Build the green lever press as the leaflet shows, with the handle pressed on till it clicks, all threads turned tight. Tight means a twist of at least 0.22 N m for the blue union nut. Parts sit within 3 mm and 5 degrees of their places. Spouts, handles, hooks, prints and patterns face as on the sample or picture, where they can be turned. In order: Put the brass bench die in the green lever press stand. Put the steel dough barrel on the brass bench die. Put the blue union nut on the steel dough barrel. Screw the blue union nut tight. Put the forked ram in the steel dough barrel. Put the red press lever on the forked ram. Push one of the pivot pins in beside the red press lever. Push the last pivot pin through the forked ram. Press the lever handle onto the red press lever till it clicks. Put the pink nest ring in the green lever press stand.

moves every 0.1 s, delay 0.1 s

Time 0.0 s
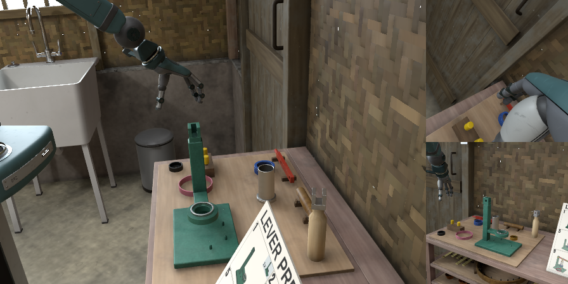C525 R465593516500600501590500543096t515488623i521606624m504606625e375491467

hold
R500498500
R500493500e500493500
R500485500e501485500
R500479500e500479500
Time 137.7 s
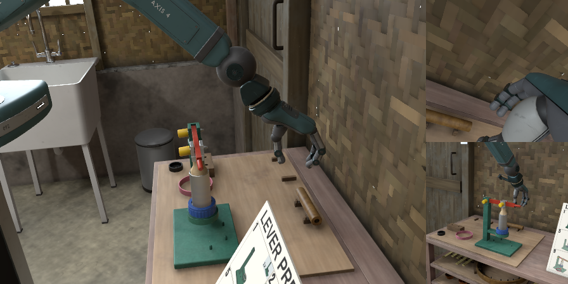C525 R533606440501600506598500480042t515519625i523575625m506576625e434503447

R517536520491484500500
R515536520492485500500
R512534517493487500500
R508528511495491500500
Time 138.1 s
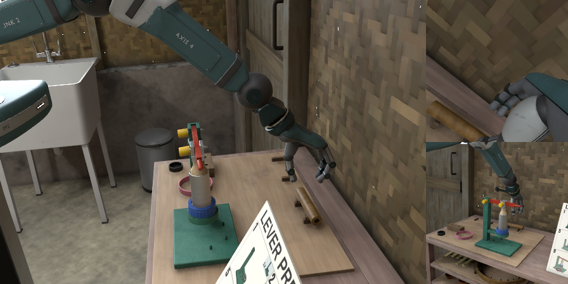C525 R540621447500600493600500503042t515519625i523575625m506576625e441519451

R504519506497496499500
R501508502499499499500
R500502501
R500500500500500500500
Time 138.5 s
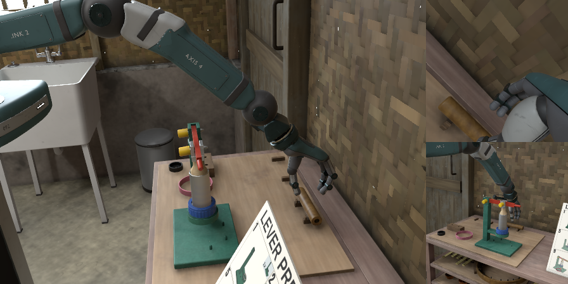C525 R542628449501599490600500509042t515519625i523575625m506576625e442524452

R500500500
R500501500
R499507500
R499514500
R499518500
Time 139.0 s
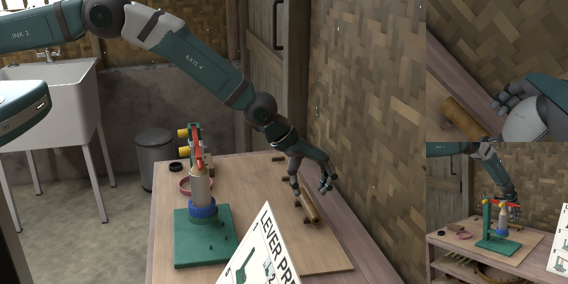C525 R542630450501599490600500509042t515519625i523575625m506576625e442526452

R500518500
R500516500
R500512500
R500507500
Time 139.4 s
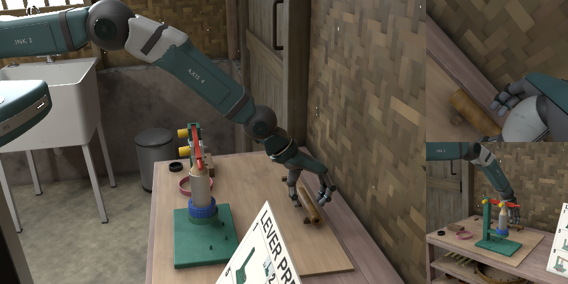C525 R542638450501599490600500509042t515519625i523575625m506576625e443532452

hold
hold
Rt500503500i500498500m500498500
Rt500506500i500496500m500495500
Rm500495500
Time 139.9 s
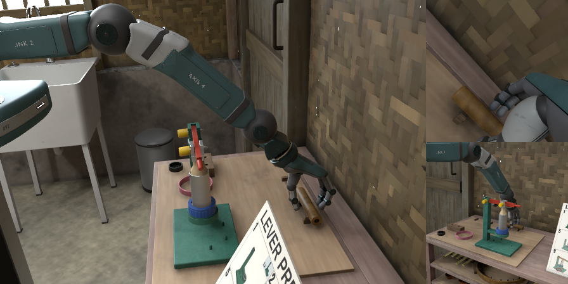C525 R542639450501599490600500509039t515520625i523574625m506575625e443532452

Rt500505500i500496500m500495500
Rt500505500i500496500m500495500
Rt500505500i500496500m500495500
Rt500505500i500496500m500495500
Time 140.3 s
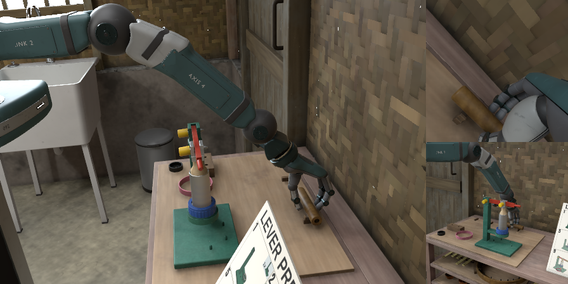C525 R542639450501599490600500509027t515526625i523569625m506568625e443532452

Rt500502500i500496500m500495500
Rt500499500i500496500m500499500
Ri500496500
Ri500496500
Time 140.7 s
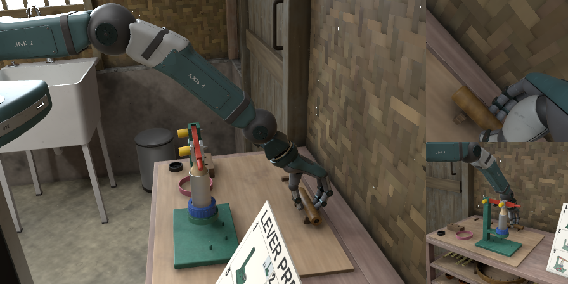C525 R542639450501599490600500509023t515527625i524565625m506565626e443532452

Rt500507499i500499500m500497499
Rt501514497i500498499m500494498
Rt502519495i499495498m500492497
Ri499493498
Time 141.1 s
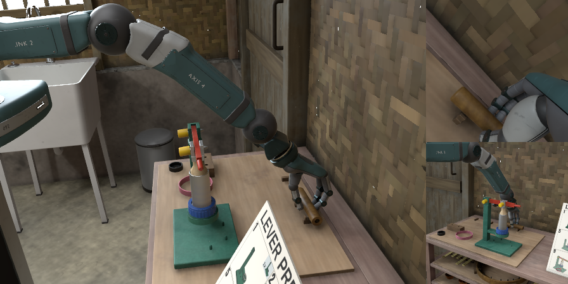C525 R542639450501599490600500509020t515529625i524564625m507564625e443532452

Ri499492498m499491497
Rt501516495
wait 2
R500492499
R500484498
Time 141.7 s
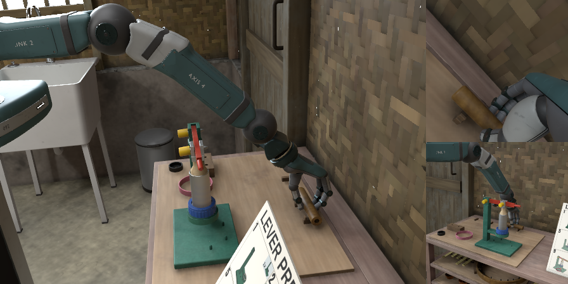C525 R542638450501599490600500509019t515529624i524564625m506564625e443531452

R499480495501503501500
R498480491503506501500
R497481485505510502500
R496481480507513503500
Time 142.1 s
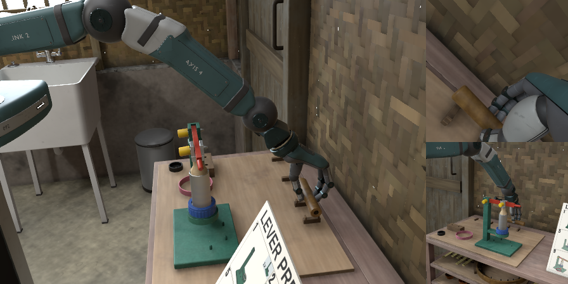C525 R541629446499600494600502501019t515529624i524564625m506564625e442524450

R495481477508515504500
R495480475508516503500
R494482476508516503500
R492483476508516503500
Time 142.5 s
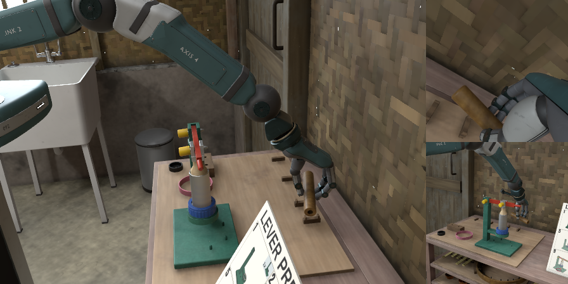C525 R539621436494600508597508478019t515529624i524564625m506564625e440518445

R490485477508516503500
R489486478508516503500
R488488479508516503500
R487490479507516503500
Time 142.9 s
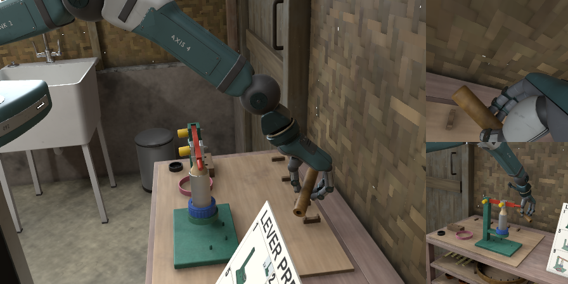C525 R534615427493597521589516456019t515529624i524564625m506564625e437513440

R486490480507516503500
R484491480507516503500
R484492481507516503500
R484493481507517503500
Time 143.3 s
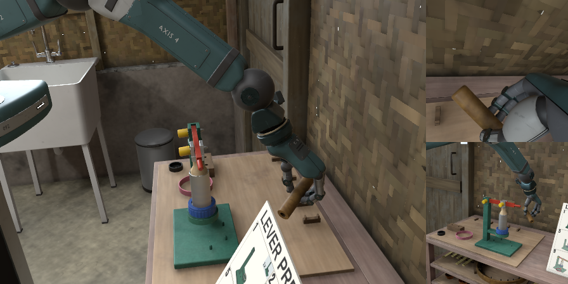C525 R528611419495594533575525439019t515529624i524564625m506564625e434508436

R484492482507517503500
R482494482506517503500
R482494482506516502500
R482494483506516502500
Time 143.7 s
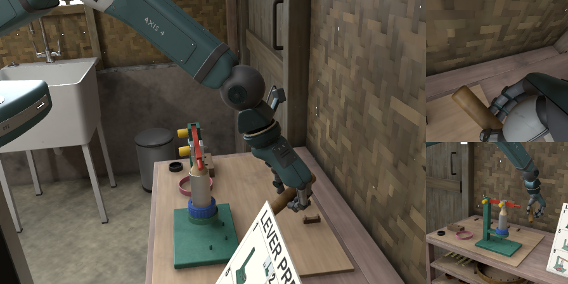C525 R521608412502590543556535425019t515530624i524564625m506564625e431503432

R483494484506517503500
R483495485506517503500
R483494485506517503500
R483495486506517503500
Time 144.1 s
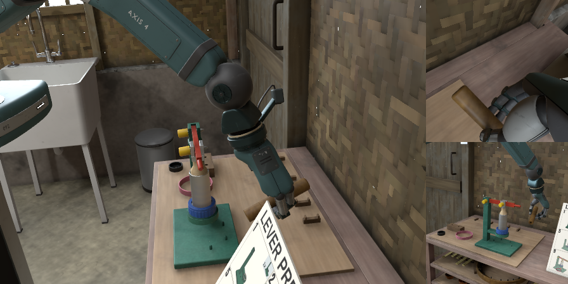C525 R514606406510586549533544417019t515530624i524564625m506564625e428498429

R484494486505517502500
R484494487505517503500
R485494488505517503500
R485494489505517503500
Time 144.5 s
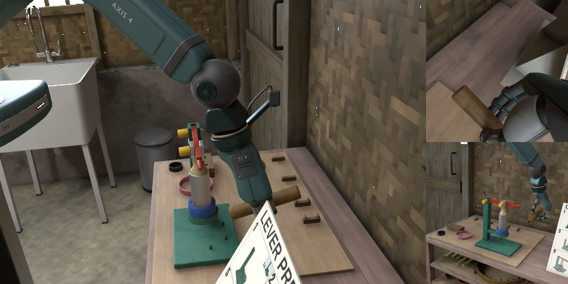C525 R508603400520583552509551415019t515530624i524564625m506564625e424495427

R485494491505517503500
R486494491505517503500
R486494491505517503500
R486494493504517503500
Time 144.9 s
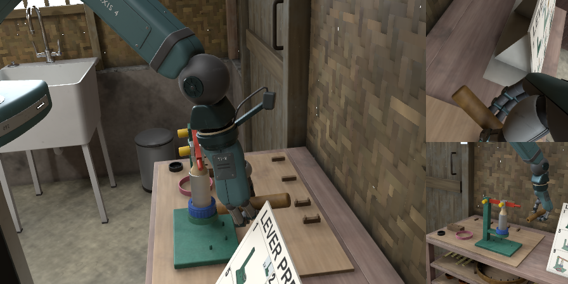C525 R502600396530580551485557420019t515530624i524564625m506564625e421492425

R487494494504517503500
R488493494504517504500
R488494494504517504500
R489494495504517504500
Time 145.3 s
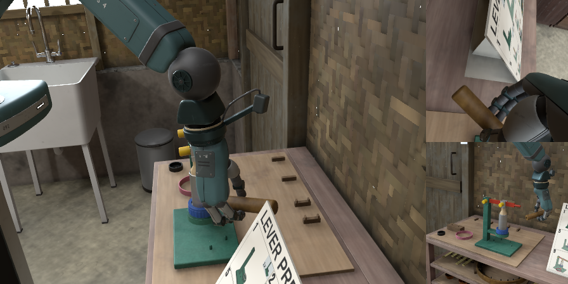C525 R497598393539579547462561430019t515530624i524564625m506564625e419489424

R489493496503517504500
R490492497503517504500
R490493498503518504500
R490493498503518504500
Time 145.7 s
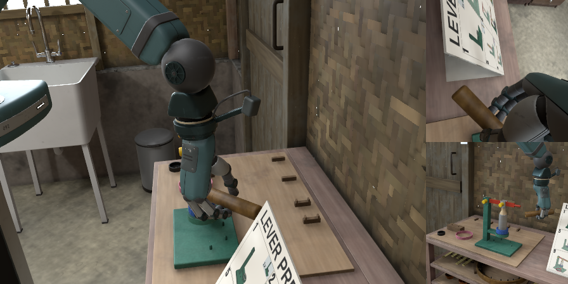C525 R493595391547579539442561446019t515530624i524564625m506564625e417487424

R490493498503517505500
R490493498503517505500i498491497
R490493498502517505500
R490493498502517505500
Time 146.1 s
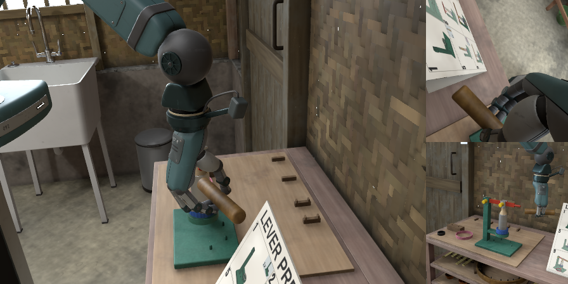C525 R488592390550582529426558466019t515529624i523564625m506564625e416486424

R490492498501517505500
R491492498501516505500
R493494500501514505500
R495496502501511504500
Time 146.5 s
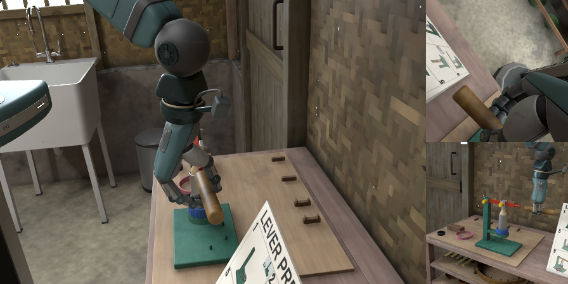C525 R484589389550585518416552486019t515529624i523564625m506564625e415485424

R496497507500507503500
R497498511
R498500509500501501500
R499500503
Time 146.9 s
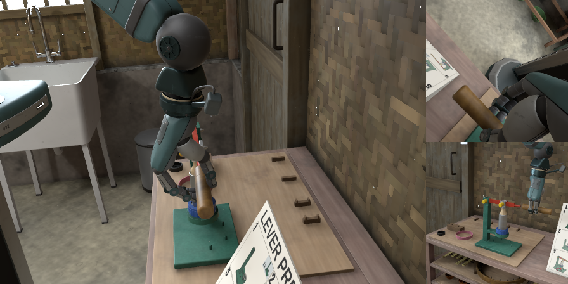C525 R483588392548586515414550492019t515529624i523564625m506564625e414483426

Rt500515496
hold
R500500500
R501500502500499500500
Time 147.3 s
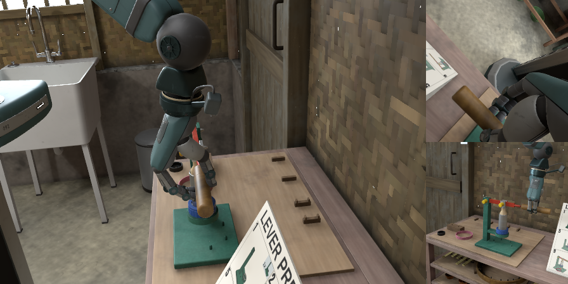C525 R483588392548586515413549492019t515529625i523564625m506564625e414483426

R501501503500498500500
R501501505500497499500
R501500506
R501500506500499500500
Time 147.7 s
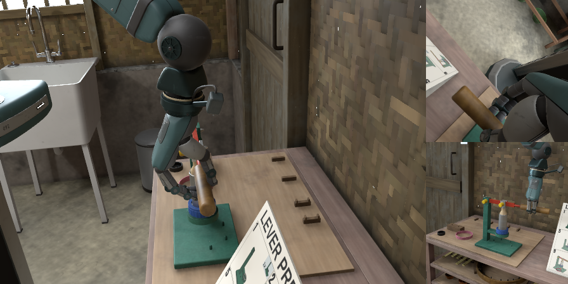C525 R483588394548586516414550489019t515529625i523563625m506564625e414483427

R500500506
R500500505
R499499505
hold
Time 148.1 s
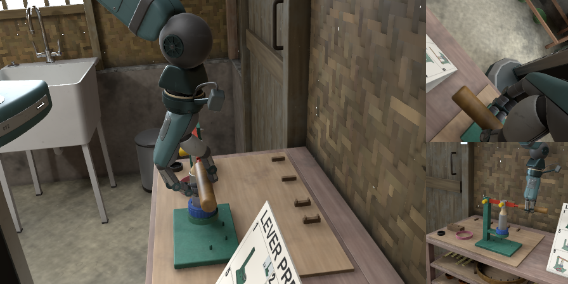C525 R484588396548586517414550489019t515529625i523563625m506564625e414483428

hold
hold
hold
R499500504500501501500t501519494i499491497m500490496
R498500508500502502500t503530489i499486495m499485493
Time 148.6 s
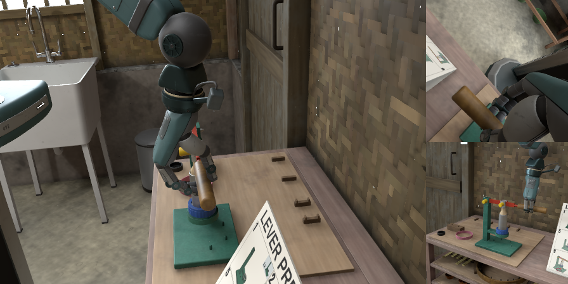C525 R483588397547586516414549490019t515529625i523563625m506563625e414482428

R498499509500502502500t503533487i498484494m499483492
R498499509t503533486
R499499508500500501500i498484494
R499500506
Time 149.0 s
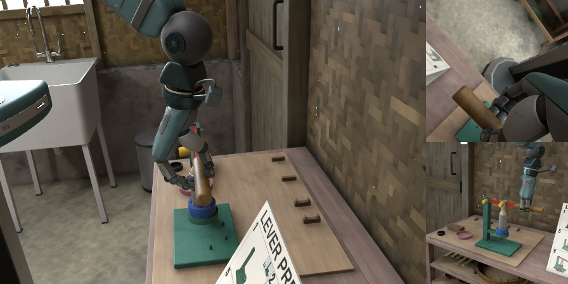C525 R482588401546587516412548491018t515530624i523563625m506563625e414481430

R500500504
R499500505500499500500
hold
hold
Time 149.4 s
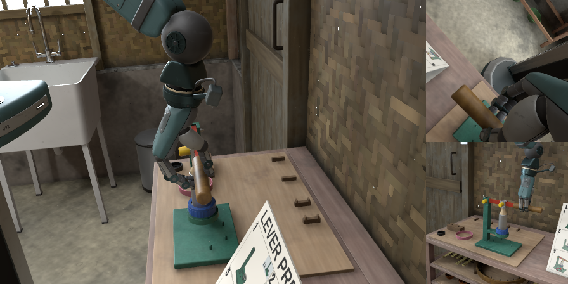C525 R482588402546587516413548491018t516530624i524563625m506563625e414481431

hold
R500499500
R500499497500501500500
R500500495
R500500493500501500500
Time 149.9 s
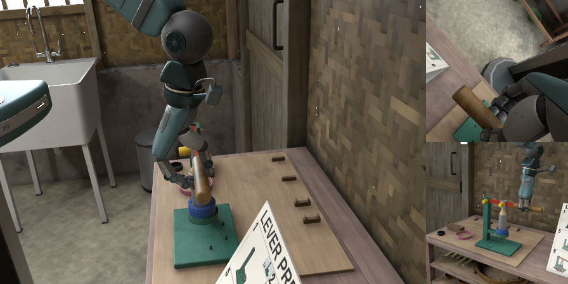C525 R482588401546587516412548491018t515530624i524563625m506563625e414481430

hold
R501499497
R500499496
hold
Rt504529489i498485495m500484493
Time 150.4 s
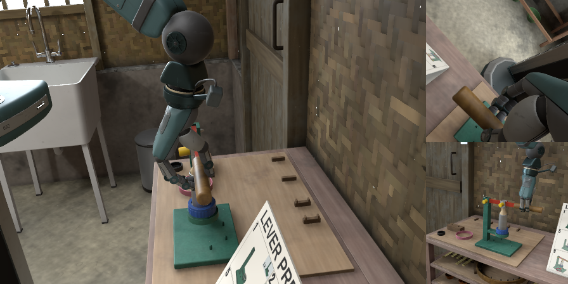C525 R482588401546588516412547492018t514530624i523563625m506563625e414482430

R501500498t503524492i498488496m500487494
R501500500t503520494i499490497m500489496
R500499501t502518495i499491497m499490496
R500499502t502516495i499492497m499491496
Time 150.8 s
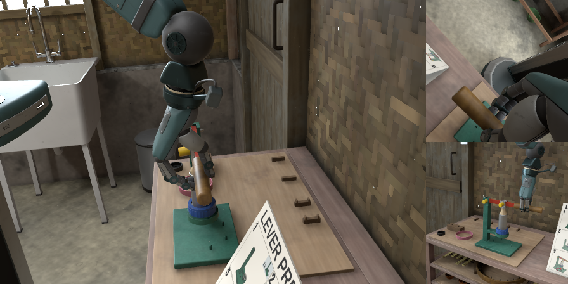C525 R482588401546588515412547492019t514529625i523563625m507563625e414481430

R500499502t502515496i499493498m499492497
Rt501514496m500492497
Rt501513496i499494498
Rt501513497m500493497
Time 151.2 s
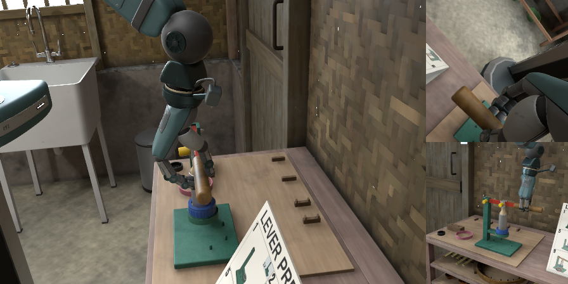C525 R482588401546588515412547492020t515529625i523563625m507563625e414481430

R501500501t501509498i500496499m500495498
R500500500t500503500i500499500m500498500
Rt500499500i500501500m500501500
Rt500497500i500503500m500503500
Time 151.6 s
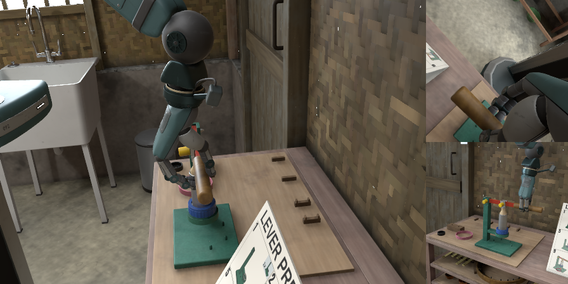C525 R482588401546588515412547492022t515527625i523564625m507564626e414481430

Rt500496500i500505500m500505500
Rt500490499i500512500m500512499
Rt500492499i500509500m500509499
Rt500495499i500505500m500506500
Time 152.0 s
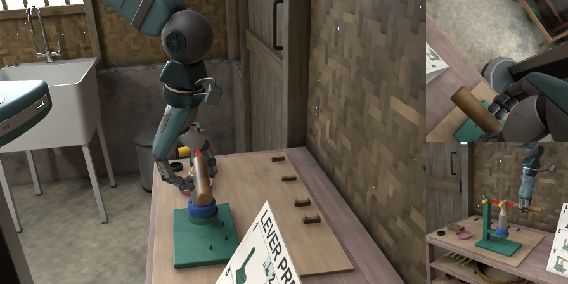C525 R482588401546588515412547492037t515521625i523573625m507572625e414481430

Rt500499500
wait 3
R500495500
R500490500
R500483500
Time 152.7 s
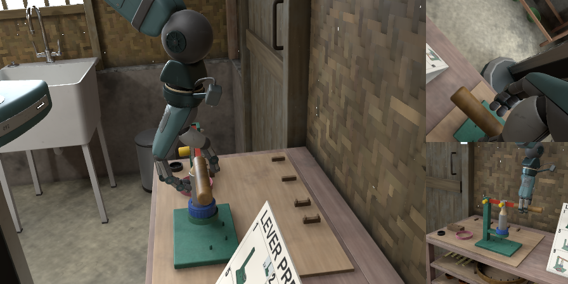C525 R482587401546588515412547492042t515518624i524575625m507576625e413480431

R500480500
R500482500
R500487500
R500494500
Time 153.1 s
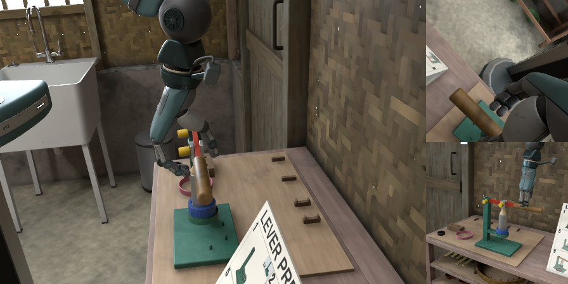C525 R482579401546587515412547492042t515518624i524575625m507576625e411478432

R500498500
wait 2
Rt500499500i500502501m499499500
Rt500493501i498509502m499489495
Rt500482501i495518501m498475479
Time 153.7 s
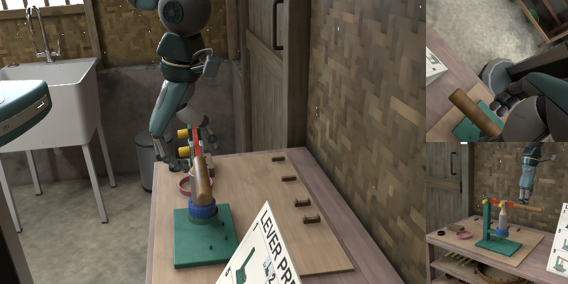C525 R482578401546588515412547492043t515518624i524577626m506575625e411478432

Rt501476500i494525499m499470459
Rt500477497i494519497m501480461
Rt500486497i496512497m501495475
Rt500494498m501498491
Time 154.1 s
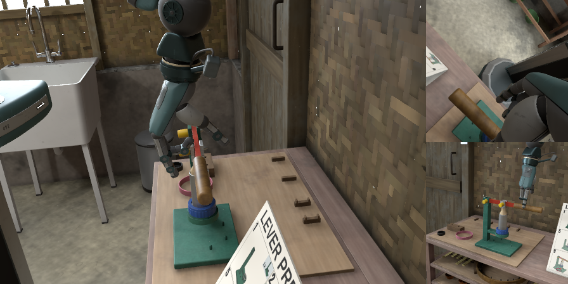C525 R482578401546588515412547492066t515491624i517602625m506544583e411478432

Rm500499494
Rm500499495
hold
hold
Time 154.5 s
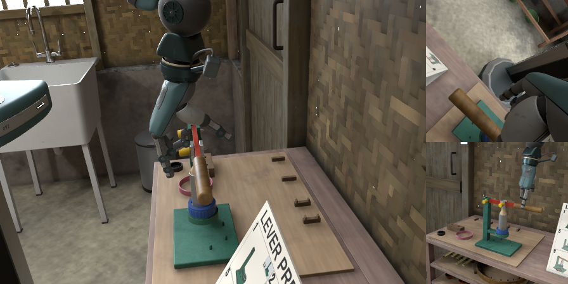C525 R482578401546588515412547492071t515488623i515605624m506543575e411478432

R497500504500497499500
R494500510499494497500
R489500517499491495500
R485501523498487493500
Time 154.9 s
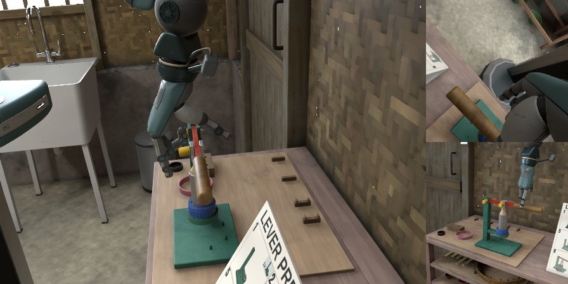C525 R481578403547587517414549488071t515488623i515605624m506543574e409476433

R484501526498485492500
R483500526497484492500
R483500526497484492500
R483501526497484492500
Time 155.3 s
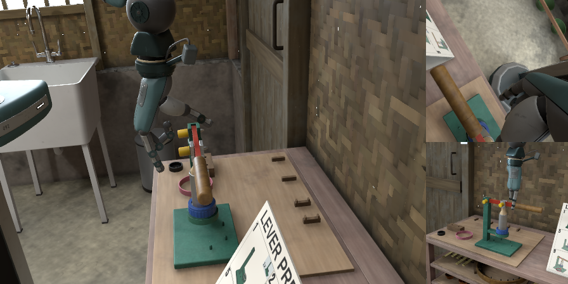C525 R473578416553581526427559466071t515488623i515605624m506543574e397466441

R484502527497484492500
R486504527497484493500
R487506526496483493500
R489508525496483493500
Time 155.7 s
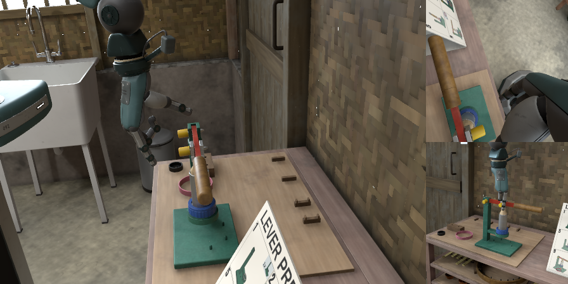C525 R467579428555576536445565447071t515488623i515605624m506543574e388461447

R490510526496484493500
R492512526496484493500
R493514526496483493500
R494516526496483493500
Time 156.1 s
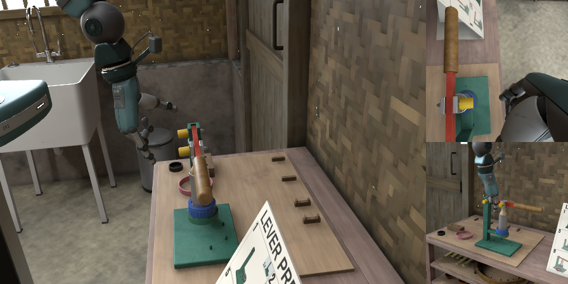C525 R462584439553572545468566432071t515488623i515605624m506543574e386460450

R496517527496484493500
R497518527496484494500
R497520527496483494500
R498522526495483493500
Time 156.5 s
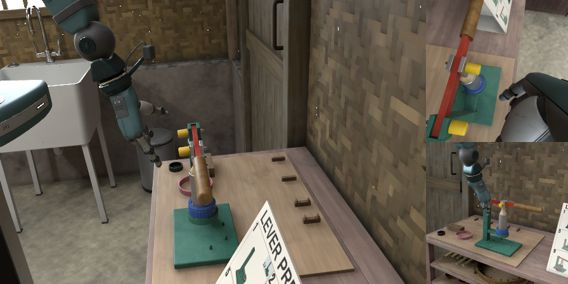C525 R460592450547570553493563423071t515488623i515605624m506543574e391462452

R499523526496484493500
R500524527496484493500
R501525527495484493500
R502526527495484492500
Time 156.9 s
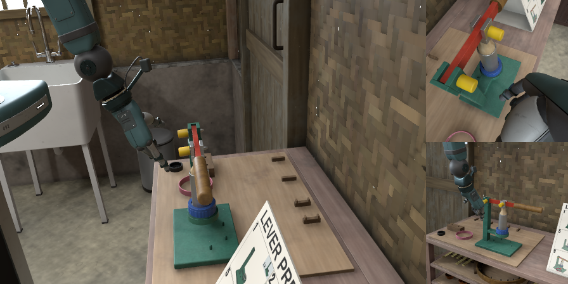C525 R459602462541570559519557420071t515488623i515605624m506543574e403468455

R502526526495484492500
R502525524495484492500
R502524523495485491500
R502523522495485491500
